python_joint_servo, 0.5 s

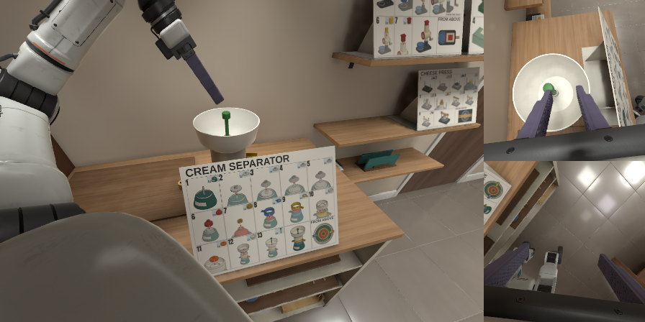R joints 107 44 -78 107 -70 108 -112, 397 -188 294, -1 0 -100, 0 -100 0, 128. L joints 147 82 -108 96 109 -99 -11, 431 436 389, 43 -23 -87, -50 -87 -2, 44. Torso joints 395. Base. Head 43 38. Camera 133 59 537, 57 54 -61, 69 -73 0
right.servo_j([1.868, 0.767, -1.368, 1.874, -1.224, 1.892, -1.956])
right.gripper.move(0.128)
left.servo_j([2.562, 1.427, -1.881, 1.669, 1.895, -1.722, -0.194])
left.gripper.move(0.044)
torso.move(0.395)
base.move(0.000, 0.000, 0.000)
head.move(0.758, 0.659)

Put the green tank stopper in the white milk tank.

finish()
